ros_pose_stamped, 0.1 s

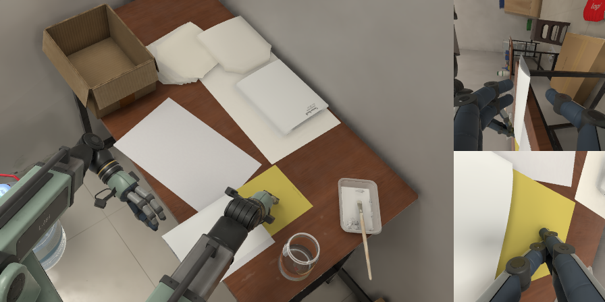R 662 56 9, 56 18 -81, 77 25 59, 0, tips 0 23 142, 12 22 157, -12 22 157. L 415 181 11, 15 -96 -23, -8 22 -97, 44, tips 0 31 145, 12 -30 147, -12 -30 147. Camera 168 -281 1155, 38 38 -84, 79 -61 8
right_pose: {position: {x: 0.6618, y: 0.0557, z: 0.0095}, orientation: {x: 0.559, y: 0.769, z: 0.250, w: 0.184}}
right_gripper: {position: 0.0000}
right_thumb: {thumb_x: 0.0000, thumb_y: 0.0234, thumb_z: 0.1416}
right_index: {index_x: 0.0115, index_y: 0.0224, index_z: 0.1574}
right_middle: {middle_x: -0.0115, middle_y: 0.0219, middle_z: 0.1573}
left_pose: {position: {x: 0.4151, y: 0.1813, z: 0.0106}, orientation: {x: -0.079, y: 0.779, z: -0.621, w: 0.033}}
left_gripper: {position: 0.0439}
left_thumb: {thumb_x: 0.0000, thumb_y: 0.0310, thumb_z: 0.1453}
left_index: {index_x: 0.0115, index_y: -0.0300, index_z: 0.1467}
left_middle: {middle_x: -0.0115, middle_y: -0.0300, middle_z: 0.1467}

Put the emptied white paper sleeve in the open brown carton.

right_pose: {position: {x: 0.6588, y: 0.0555, z: 0.0069}, orientation: {x: 0.560, y: 0.770, z: 0.247, w: 0.181}}
right_thumb: {thumb_x: 0.0000, thumb_y: 0.0373, thumb_z: 0.1316}
right_index: {index_x: 0.0115, index_y: -0.0076, index_z: 0.1494}
right_middle: {middle_x: -0.0115, middle_y: -0.0071, middle_z: 0.1503}
left_pose: {position: {x: 0.4130, y: 0.1756, z: 0.0058}, orientation: {x: -0.054, y: 0.786, z: -0.615, w: 0.043}}
left_gripper: {position: 0.0444}
left_thumb: {thumb_x: 0.0000, thumb_y: 0.0314, thumb_z: 0.1453}
left_index: {index_x: 0.0115, index_y: -0.0297, index_z: 0.1462}
left_middle: {middle_x: -0.0115, middle_y: -0.0297, middle_z: 0.1462}
